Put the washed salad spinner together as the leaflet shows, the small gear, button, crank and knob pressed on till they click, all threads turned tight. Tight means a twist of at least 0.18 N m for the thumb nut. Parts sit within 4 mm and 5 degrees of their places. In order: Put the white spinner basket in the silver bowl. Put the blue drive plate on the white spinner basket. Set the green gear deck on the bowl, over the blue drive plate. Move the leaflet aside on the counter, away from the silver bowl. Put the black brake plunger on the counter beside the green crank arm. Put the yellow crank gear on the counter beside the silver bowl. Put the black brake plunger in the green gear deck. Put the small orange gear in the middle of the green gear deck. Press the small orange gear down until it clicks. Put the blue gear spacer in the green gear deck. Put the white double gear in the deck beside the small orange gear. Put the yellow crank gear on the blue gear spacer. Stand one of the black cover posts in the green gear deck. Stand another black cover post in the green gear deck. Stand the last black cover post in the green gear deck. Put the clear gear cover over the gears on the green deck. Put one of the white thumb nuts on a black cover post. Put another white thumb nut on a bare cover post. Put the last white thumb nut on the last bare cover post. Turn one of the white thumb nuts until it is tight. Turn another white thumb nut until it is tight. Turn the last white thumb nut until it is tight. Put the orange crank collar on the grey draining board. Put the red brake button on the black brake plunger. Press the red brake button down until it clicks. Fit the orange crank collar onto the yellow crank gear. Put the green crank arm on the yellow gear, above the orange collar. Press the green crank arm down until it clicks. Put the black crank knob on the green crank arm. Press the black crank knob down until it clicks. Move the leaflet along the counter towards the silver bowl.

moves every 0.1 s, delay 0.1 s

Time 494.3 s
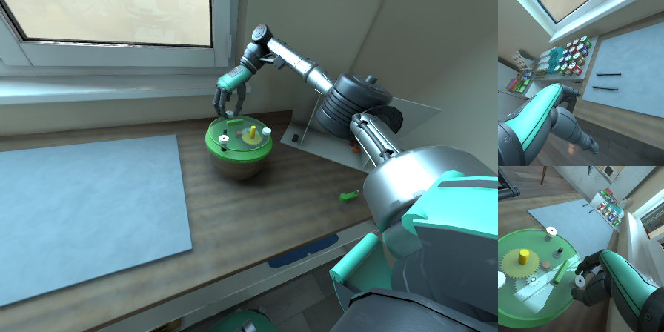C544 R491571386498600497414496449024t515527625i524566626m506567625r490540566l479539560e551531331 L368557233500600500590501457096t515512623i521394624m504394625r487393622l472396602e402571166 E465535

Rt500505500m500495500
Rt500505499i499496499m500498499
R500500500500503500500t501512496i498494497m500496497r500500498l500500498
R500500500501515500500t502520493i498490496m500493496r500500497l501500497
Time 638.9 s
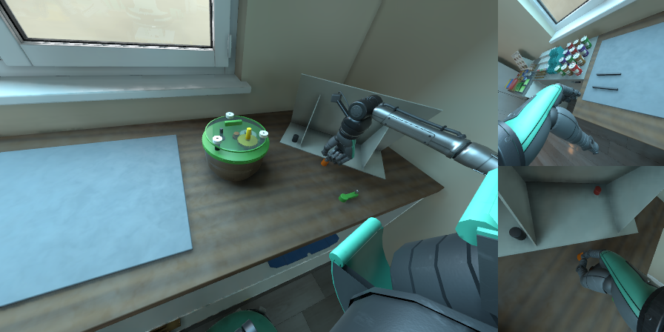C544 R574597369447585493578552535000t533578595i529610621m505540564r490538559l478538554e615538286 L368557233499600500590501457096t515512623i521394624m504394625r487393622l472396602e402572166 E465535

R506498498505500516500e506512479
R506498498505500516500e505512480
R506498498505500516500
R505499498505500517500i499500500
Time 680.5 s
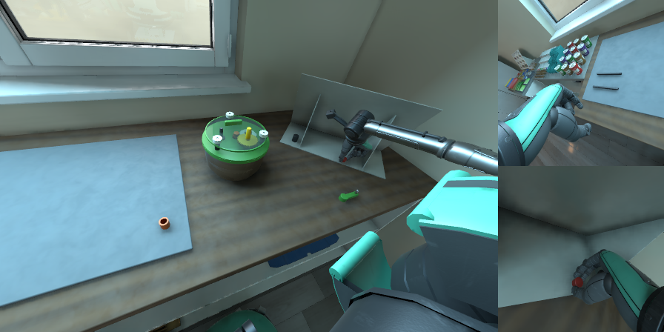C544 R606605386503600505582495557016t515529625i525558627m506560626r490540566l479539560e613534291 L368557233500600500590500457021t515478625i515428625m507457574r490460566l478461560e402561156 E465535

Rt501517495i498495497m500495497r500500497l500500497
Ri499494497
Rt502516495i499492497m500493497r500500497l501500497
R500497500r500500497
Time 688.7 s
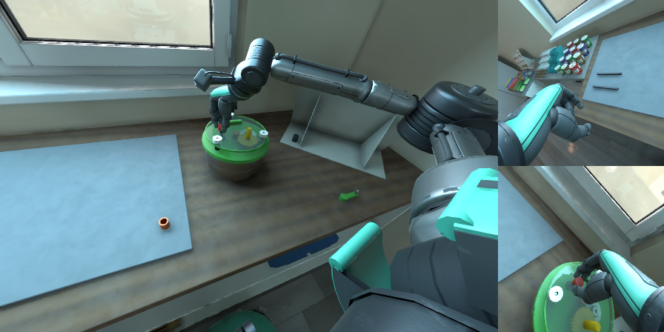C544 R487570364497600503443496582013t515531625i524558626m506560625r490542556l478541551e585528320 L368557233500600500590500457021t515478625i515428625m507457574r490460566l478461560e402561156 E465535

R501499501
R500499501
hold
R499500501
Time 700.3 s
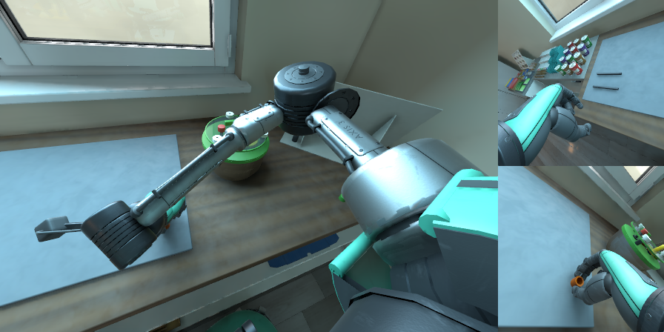C544 R460603305498600505492495600017t515529625i524561626m506560626r490540566l478539560e526529327 L368557233500600500590500457021t515478625i515428625m507457574r490460566l478461560e401561156 E465535

Rt501515496i499496498m500496497r500500497
Ri499494498m500494497l501500497
R500497500t501514496i499492498m500493497r500500497l501500497
R500493500r500500497
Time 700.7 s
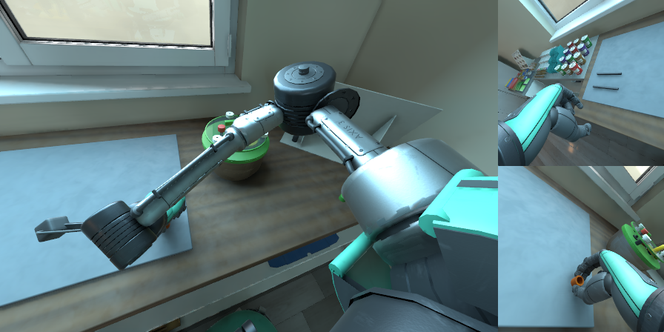C544 R460603305498600505492495600014t515531624i524561625m506560625r490540563l479539557e526529327 L368557233500600500590500457021t515478625i515428625m507457574r490460566l478461560e402561156 E465535

R500488500l501500498
R500485500r500500497l500500498
R501484500
R500484500r500501497l500500498
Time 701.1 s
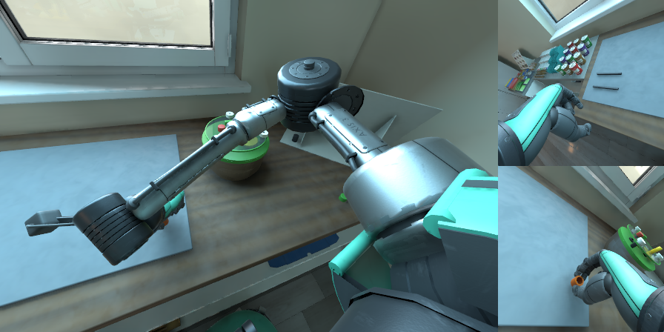C544 R460598305498600505492495600014t515531624i524561626m507560625r490540560l479539554e527528328 L368557233500600500590500457021t515478625i515428625m507457574r490460566l478461560e402561156 E465535

R500489500
hold
Rr499501498l500501499
hold
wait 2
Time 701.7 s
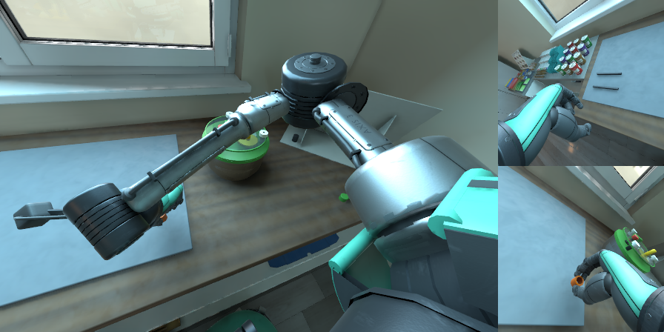C544 R460595305498600505492495600014t515531624i524561626m507560625r490541557l479540552e528526328 L368557233500600500590500457021t515478625i515428625m507457574r490460566l478461560e402561156 E465535

R503493503r500502499l500501499
R506486507e512489502
R512480514500501500500
R518478519
R523476526500502500500
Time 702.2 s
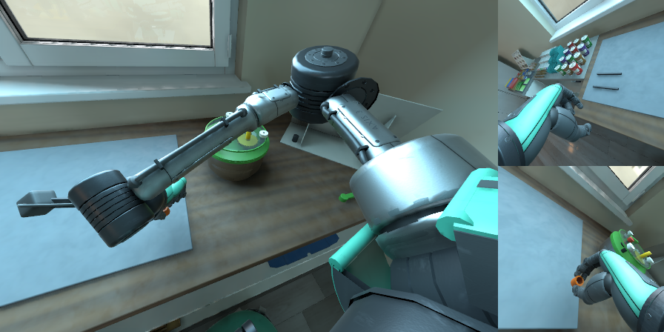C544 R462590308498600505492495600014t515531624i524561626m507560625r490543556l478541551e533523329 L368557233500600500590500457021t515478625i515428625m507457574r490460566l478461560e402561156 E465535

R527474531500503500500
R530473534500504500500e550488499
R531472535500504501500
R531472535500504501500
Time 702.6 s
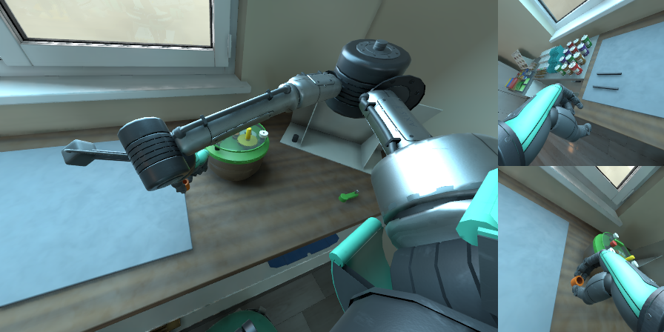C544 R473580320498600505496495600014t515531624i524561626m507560625r490543556l478541551e551519329 L368557233500600500590500457021t515478625i515428625m507457574r490460566l478461560e402561156 E465535

R531472535500504501500
R531472536500504500500
R531473536500504500500e538500486
R531474536501504500500e534499485
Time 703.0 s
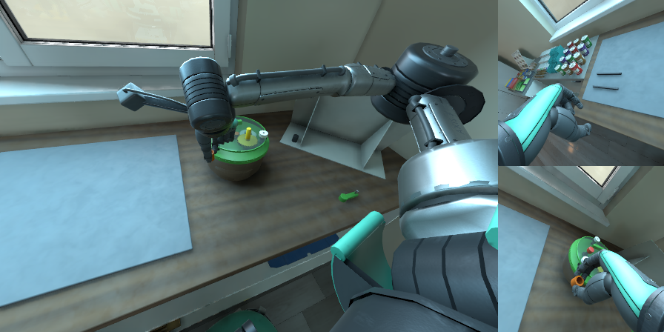C544 R485568335496600505502495600014t515531624i524561626m507560625r490543556l478541551e571518325 L368557233500600500590500457021t515478625i515428625m507457574r490460566l478461560e402561156 E465535

R531475535501504500500
R530479534500504500500
R528482533500503501500t502514495m499494498l500501500
R524491529
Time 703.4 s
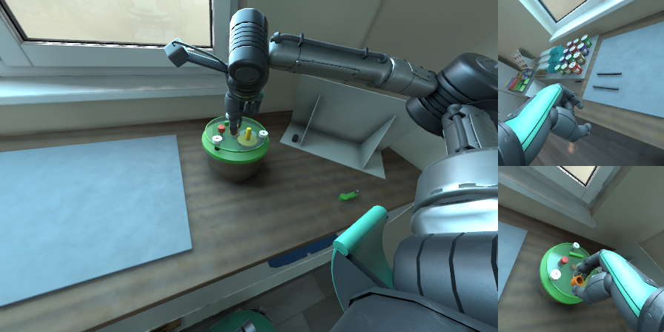C544 R498558350496600506507495600014t515531624i524561626m507560625r490543556l478541551e584519320 L368557233500600500590500457021t515478625i515428625m507457574r490460566l478461560e402561156 E465535

R520499523501501500500
R513507514
R507510507
R502508502
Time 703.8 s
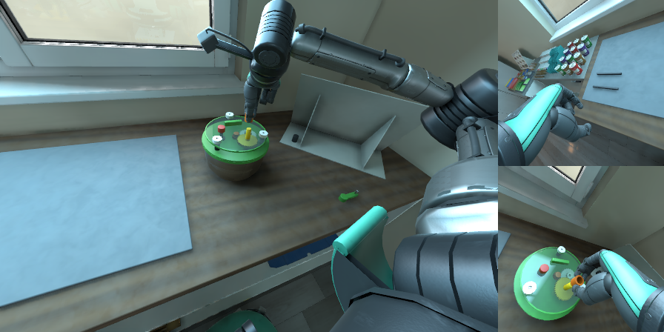C544 R506557360496600506509494599014t516532624i524561626m506560625r490543556l478542551e590522316 L368557233500600500590500457021t515478625i515428625m507457574r490460566l478461560e401561156 E465535

hold
hold
hold
R499503500
R499506499501500500500t501513497i498492497
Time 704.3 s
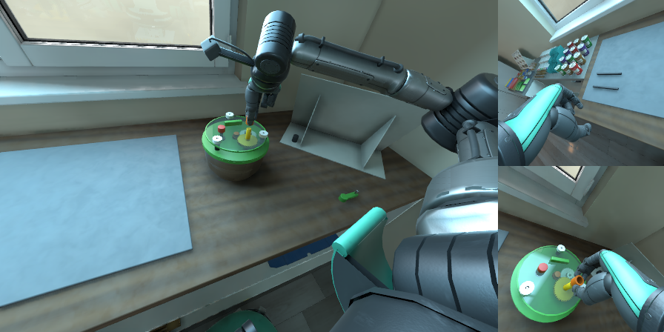C544 R507559361496600506509494599014t516532624i524561626m506560625r490543556l478542551e591523316 L368557233500600500590500457021t515478625i515428625m507457574r490460566l478461560e402561156 E465535

R499507499502500500500
R500506499
R501505500
R501504500
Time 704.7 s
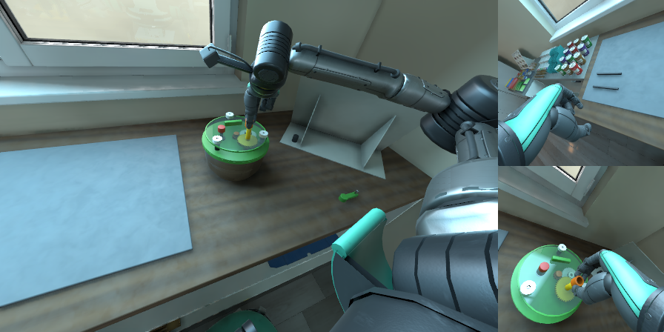C544 R507561360496600508509492599014t516531624i523561625m506559625r490543556l478542551e591524316 L368557233500600500590500457021t515478625i515428625m507457574r490460566l478461560e402561156 E465535

R501503501
R500503501
R500503500
R500503499
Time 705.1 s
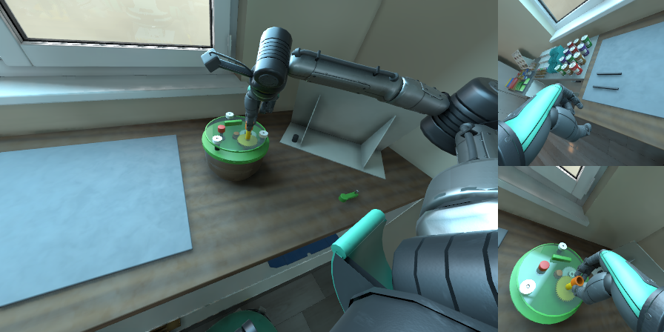C544 R507563361496600508509492599014t516531624i523561625m506559625r490543556l478542551e592524316 L368557233500600500590500457021t515478625i515428625m507457574r490460566l478461560e402561156 E465535

hold
hold
R500500500t500514495m500495498
hold
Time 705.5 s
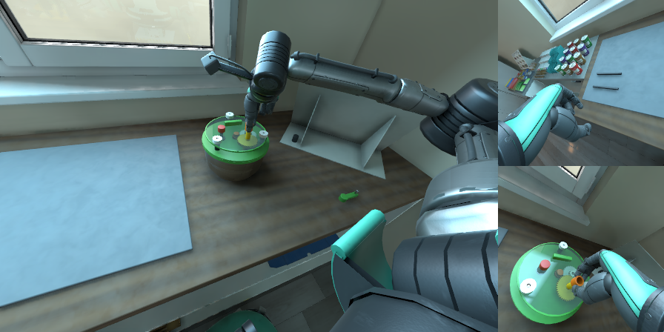C544 R507564361496600508509492599014t516531624i523561625m506559625r490543556l478542551e592525316 L368557233500600500590500457021t515478625i515428625m507457574r490460566l478461560e402561156 E465535

hold
R500504500
R500508500
R500512500
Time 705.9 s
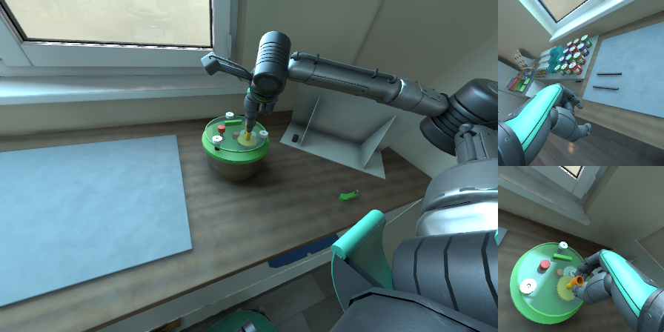C544 R507564361496600508509492599014t515531624i523561625m506560625r490543556l478542551e592525316 L368557233500600500590500457021t515478625i515428625m507457574r490460566l478461560e402561156 E465535

R500513500
R500511500
R500508500t501510497i499494498m500496499
R500504500t500504499i500498499m500499499
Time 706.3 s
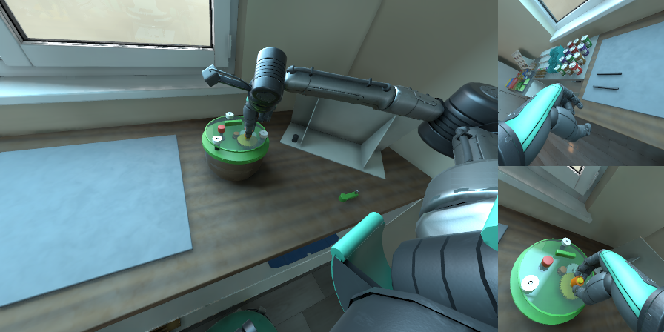C544 R507569361496600508509492599014t515531624i523561625m506560625r490543556l478542551e592526316 L368557233500600500590500457021t515478625i515428625m507457574r490460566l478461560e402561156 E465535

Rt500499500i500501500m500501500
Rt500499500i500501500m500501500
Rt500498500i500502500m500502500
Rt500498500i500502500m500502500
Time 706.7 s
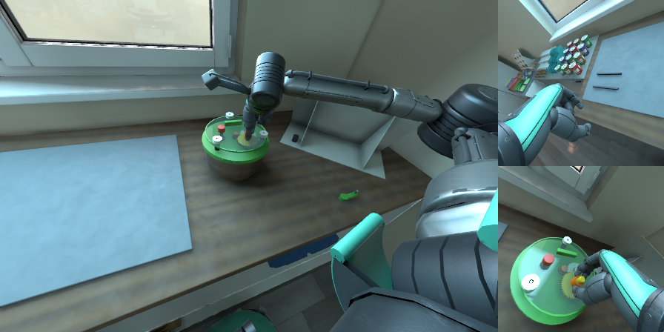C544 R507571361496600508509492599017t515529624i524562625m506561625r490543556l478542551e592526316 L368557233500600500590500457021t515478625i515428625m507457574r490460566l478461560e402561156 E465535

Rt500494500i500507500m500508500r500499501l500499501
Rt500495500r500499502
Rt500497500r500498506l501498505
Rr500499504l501499503
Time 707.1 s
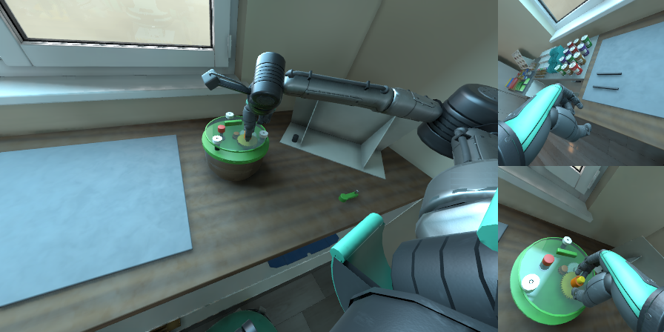C544 R507570361496600508509492599028t515525624i524568625m506567625r490542557l477541551e592526316 L368557233500600500590500457021t515478625i515428625m507457574r490460566l478461560e402561156 E465535

Rr500499507l501499506
Rr500499505
Rl501499504
Rl500500502
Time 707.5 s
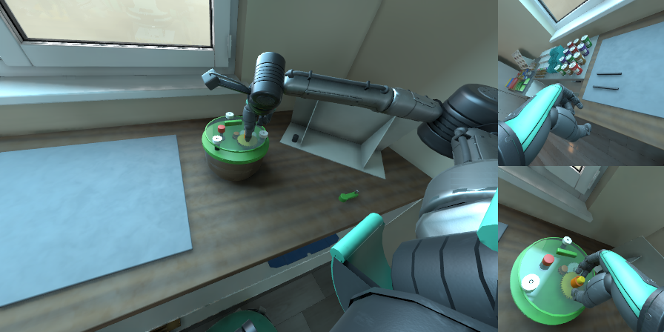C544 R507570361496600508509492599030t515524624i524569625m506569625r490541564l478540557e592526316 L368557233500600500590500457021t515478625i515428625m507457574r490460566l478461560e402561156 E465535

Rr500500501
Rl500500501
R501495500
R501490500
R500485500
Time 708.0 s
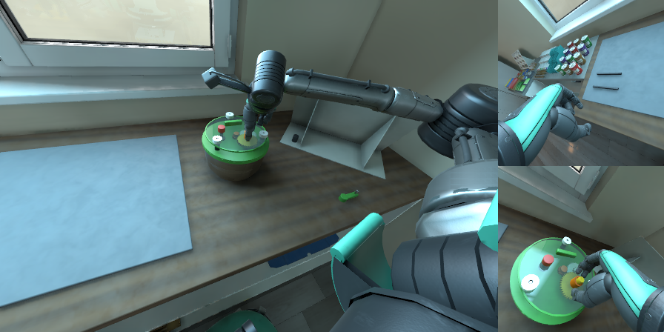C544 R507569361496600508509492599030t515524624i524569625m506569625r490540566l478539560e592526316 L368557233500600500590500457021t515478625i515428625m507457574r490460566l478461560e402561156 E465535

R500484499
R500489499
R500496500
hold
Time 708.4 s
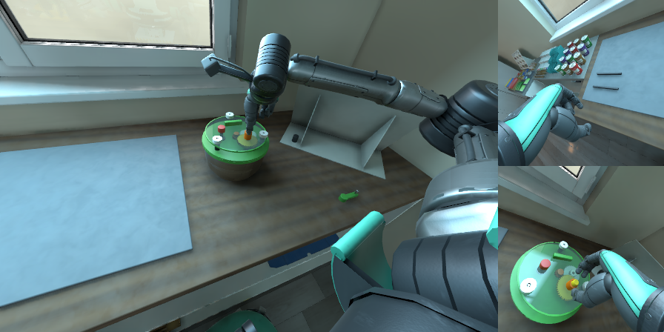C544 R507564361496600508509492599030t515524624i524569625m506569625r490540566l478539560e592525316 L368557233500600500590500457021t515478625i515428625m507457574r490460566l478461560e402561156 E465535

hold
R500499500 L500499500
R500495499501499500500e501497499 L500495499e500498502
R501487499e501494498 L501488499e500495504
R501480499e501490498 L501480499e501488504
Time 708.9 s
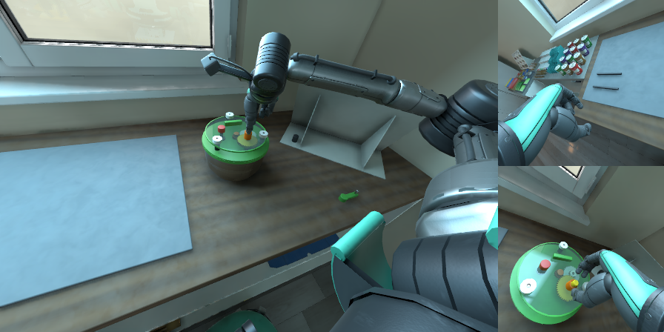C544 R507564361496600509509492599030t515524624i524569625m506569625r490540566l478539560e592525316 L368557233500600500590500457021t515478625i515428625m507457574r490460566l478461560e401561156 E465535

R501475499e499486498 L501475499e501481503
R501471499e499483498 L501471500e500476502
R501471500e499483498 L501472500501500500500e500475502
R500476501e499483498 L500475500e501477500
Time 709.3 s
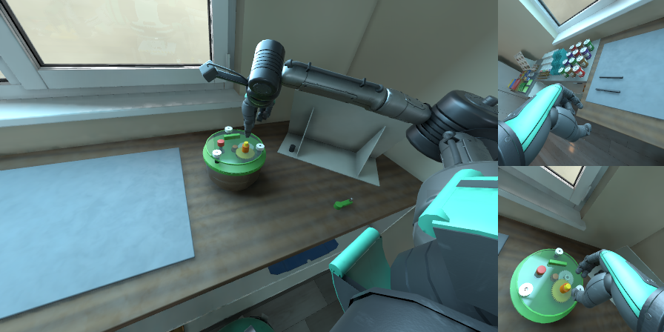C542 R504564364496600509508491599030t515524624i524569625m506569625r490540566l478539560e588530319 L366557236500600500591500458021t515478625i515428625m507457574r490460566l478461560e399564162 E465535

R499479501e499484498 L500479501e502480500
R500480500e499484498 L500480501e502479501
R500478500e499484498 L500478500e501478501
R500479500e498485498 L500479500e501479501
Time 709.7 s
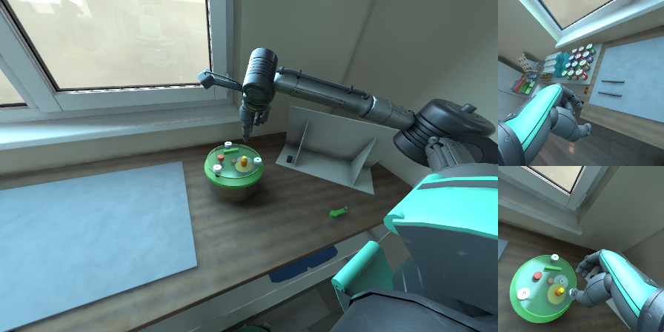C540 R501565368495600509508492599030t515524624i524569625m506569625r490540566l478539560e585534322 L363558239500600501591501458021t515478625i515428625m507457574r490460566l478461560e397565165 E465535

R500481500e498486498 L500480500e502481501
R500481500e498486498 L500481501499501500500e502481502
R500480501e498487498 L500480501e501480503
R499481500e497489498 L500481501e502482503
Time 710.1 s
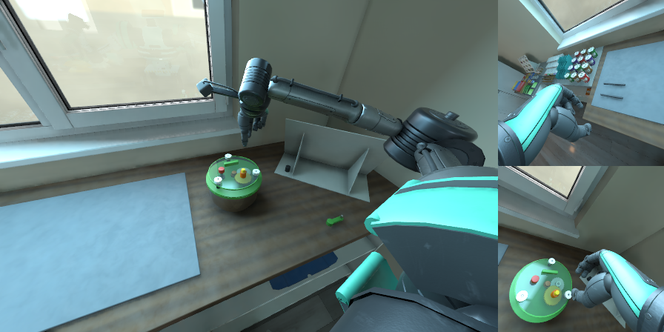C538 R499566371495600509508492599030t515524624i524569625m506569625r490540566l478539560e582538325 L361559242500600501591500458021t515478625i515428625m507457574r490460566l478461560e396567169 E465535

R500486500e497491498 L500485500e505486502
R500492500e497498498 L499492500e505493503
Re497504499 Le503500503
R500502500
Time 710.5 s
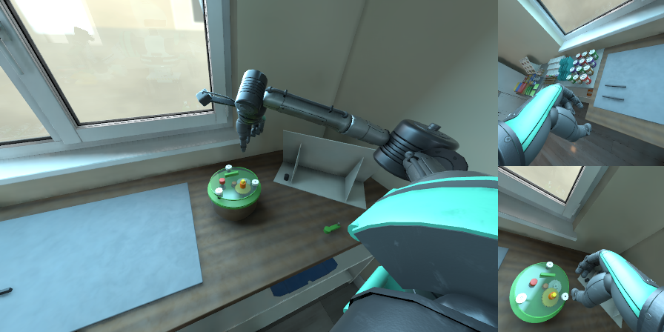C537 R497569374495600509508492599030t515524624i524569625m506569625r490540566l478539560e579543326 L359562245500600500590500457021t515478625i515428625m507457574r490460566l478461560e395570172 E465535

hold
hold
hold
B499497500
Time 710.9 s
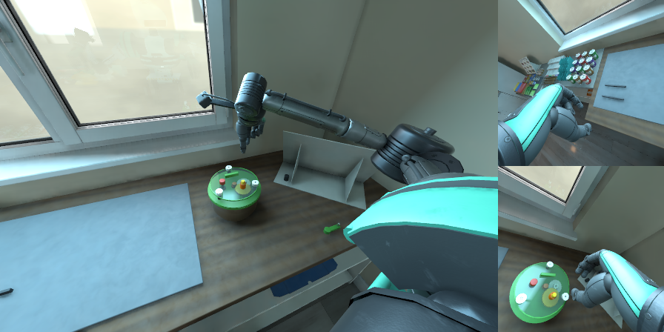C537 R497570374495600508508492599030t515524624i524569625m506569625r490540566l478539560e579545326 L359563245500600500590500457021t515478625i515428625m507457574r490460566l478461560e396571172 E465535

B496490500
B492480499
B489470499
B486462499
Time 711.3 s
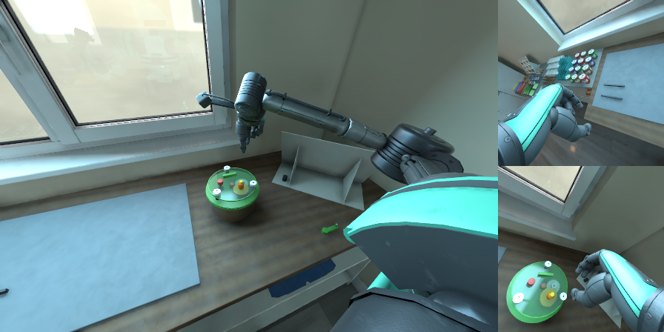C537 R497570374496600509508492599030t515524624i524569625m506569625r490540566l478539560e581545326 L359563245500600500590500457021t515478625i515428625m507457575r490460566l478461560e397571173 E465535

B484458499
B484458499
B485461499
B487466499
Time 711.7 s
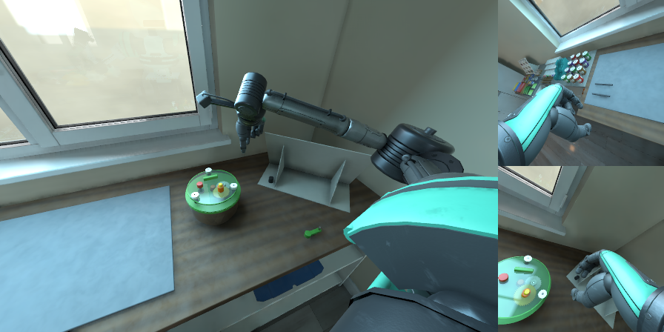C537 R497570374495600509508492599030t515524624i524569625m506569625r490540566l478539560e578544326 L359562245500600500590500457021t515478625i515428625m507457574r490460566l478461560e395571172 E465535

B491475499
B495485500
L497501500
R495499499500500499500
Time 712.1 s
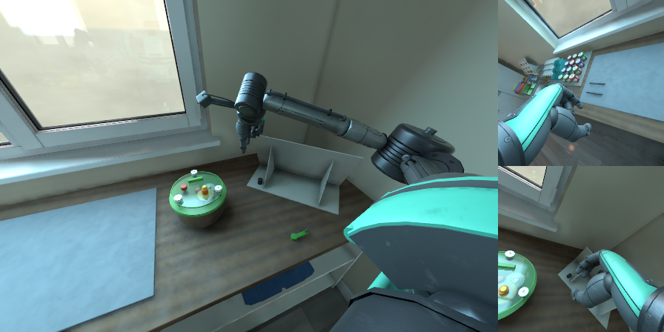C537 R497570374495599508508492599030t515524624i524569625m506569625r490540566l478539560e578545326 L359562245499600500590501457021t515478625i515428625m507457574r490460566l478461560e394571172 E465535

hold
hold
hold
hold
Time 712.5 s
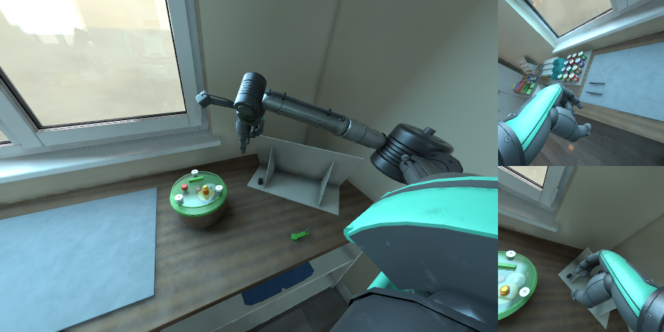C537 R497570374496600508508492599030t515524624i524569625m506569625r490540566l478539560e580545326 L359563245500600500590500457021t515478625i515428625m507457574r490460566l478461560e396571173 E465535

hold
hold
hold
hold
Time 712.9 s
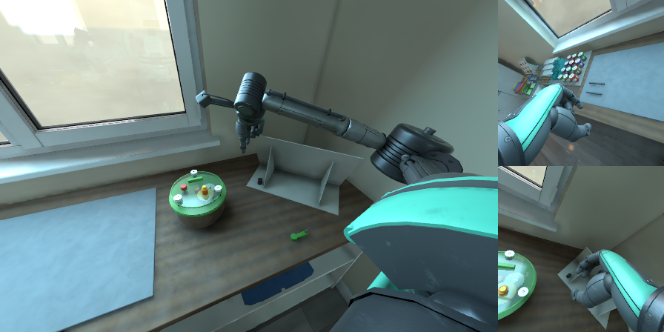C537 R497570374496600508508492599030t515524624i524569625m506569625r490540566l478539560e579545326 L359562245500600500590500457021t515478625i515428625m507457574r490460566l478461560e395571173 E465535

R506502497t500497500i500503500m500503500
R512506494500499500500
R518515493500498500500
R522525494500496500500
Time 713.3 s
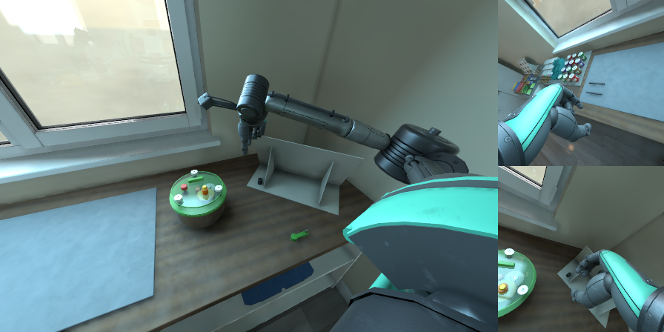C537 R499571373496600509507492599034t515522624i524571625m506571625r490540566l478539560e582544325 L359562245500600500590500457021t515478625i515428625m507457575r490460566l478461560e396571173 E465535

R526536497499494499500
R528543501499493499500
R530546504499491499500
R531546504499490499500
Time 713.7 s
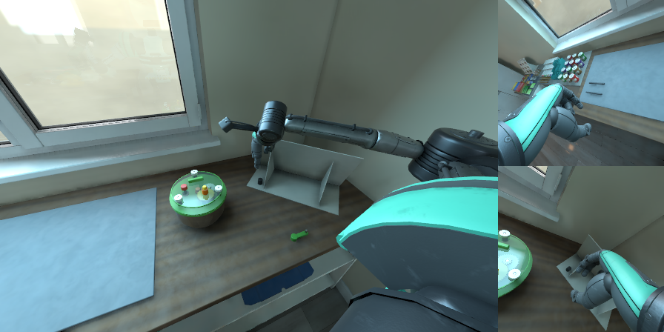C537 R509585372496600508500492600036t515521624i524572625m506572626r490540566l478539560e593541317 L359562245500600500590500457021t515478625i515428625m507457574r490460566l478461560e396571173 E465535

R533545501499490499500
R535543495499489499500
R535540485499489499500
R534537476500489499500
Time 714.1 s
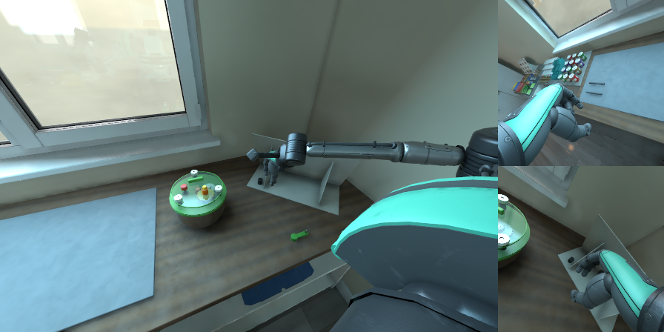C537 R522604372497600506485494599036t515521624i524572625m506572626r490540566l478539560e603535307 L359562245500600500590500457021t515478625i515428625m507457574r490460566l478461560e396571173 E465535

R532533468500489499500
R529530463499490500500
R525528460499491500500e508486481
R522527461499492499500
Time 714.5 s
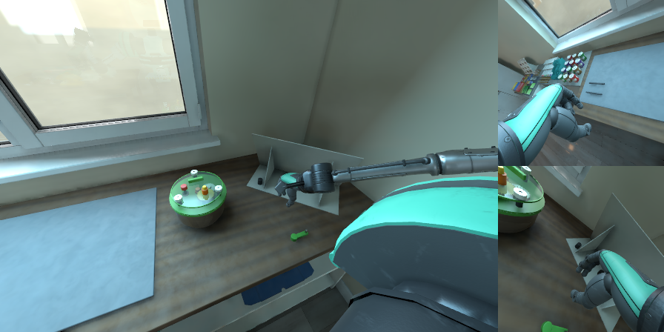C537 R536618360497600505469495595036t515521624i524572625m506572626r490540566l478539560e608525298 L359562245500600500590500457021t515478625i515428625m507457574r490460566l478461560e395571173 E465535

R519525467500494499500
R517524474500496499500
R512521484
R508517491499499500500
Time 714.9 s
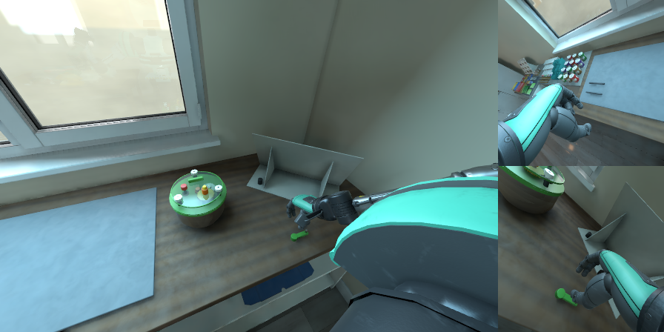C537 R544629346498600505461495592036t515521624i524572625m506572626r490540566l478539560e610523293 L359562245500600500590500457021t515478625i515428625m507457574r490460566l478461560e395571173 E465535

R504509497
R501503499
hold
hold
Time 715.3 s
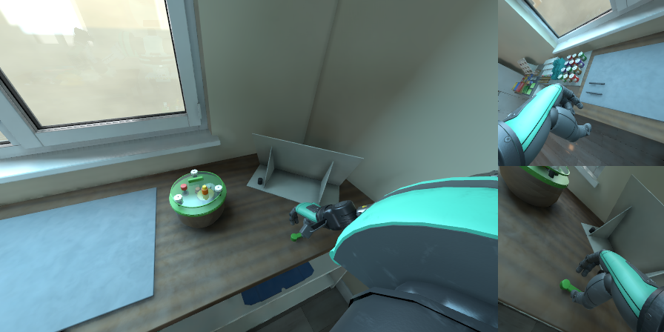C537 R546633343498600504460496592036t515521624i524572625m506572626r490540566l478539560e610524294 L359562245500600500590500457021t515478625i515428625m507457575r490460566l478461560e395571173 E465535

R498506500
R496513499
R496520499500501500500
R496523499
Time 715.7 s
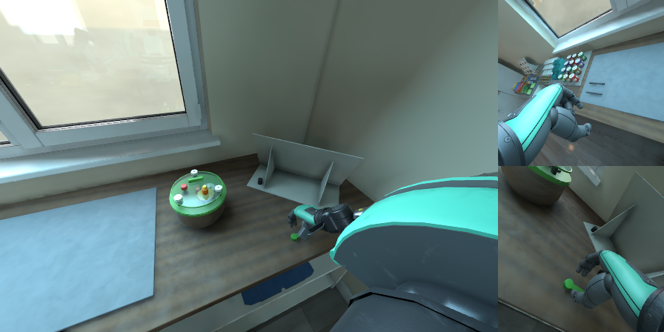C537 R545637343498600504460496592036t515521624i524572625m506572626r490540566l478539560e610526295 L359562245500600500590500457021t515478625i515428625m507457575r490460566l478461560e395571173 E465535

R498522500
R499518500
R500512500
R500507499
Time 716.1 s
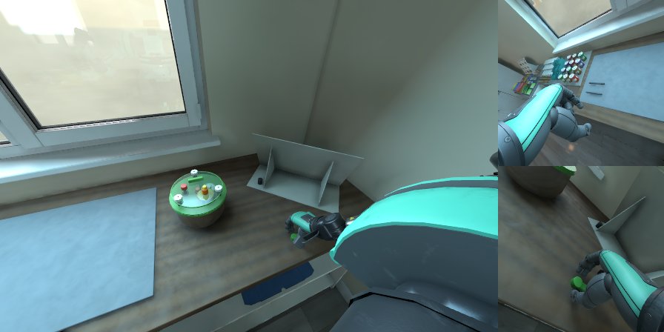C537 R544646343498600504461496592036t515521624i524572625m506572626r490540566l478539560e607533300 L359562245500600500590500457021t515478625i515428625m507457574r490460566l478461560e395571173 E465535

R500503499
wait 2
R501502501
R501503501t500500501
hold
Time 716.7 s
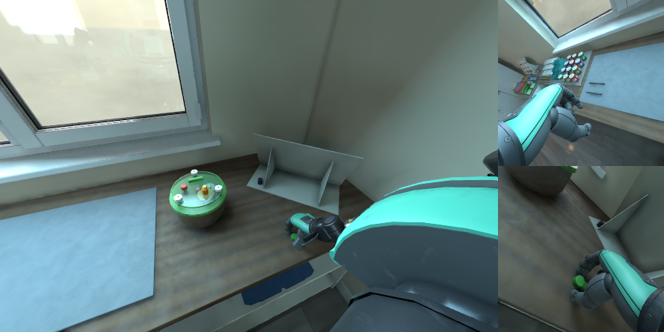C537 R544647343498600504461496592036t515521624i524572625m506572626r490540566l478539560e607534301 L359562245500600500590500457021t515478625i515428625m507457574r490460566l478461560e395571173 E465535

R500503500
hold
hold
R501501500501499500500
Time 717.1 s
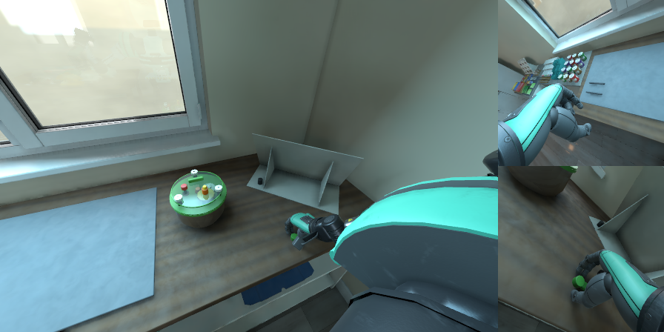C537 R544647343498600503461496592036t515521625i524572625m506572626r490540566l478539560e607534301 L359562245500600500590500457021t515478625i515428625m507457575r490460566l478461560e396571173 E465535

R501500500
R501500501501499500500
R502500502
hold
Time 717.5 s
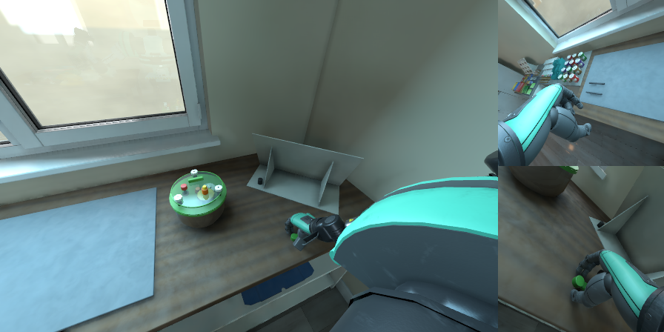C537 R544647343498600504459496591036t515521625i524572625m506572626r490540566l478539560e607534301 L359562245500600500590500457021t515478625i515428625m507457574r490460566l478461560e395571173 E465535

hold
Rt500500499
Rt500504499i500497500m500497500
Rt500506500i500495500m500495500
Rt499504500i500495500m500495500
Rt499504500i500495500m500495500
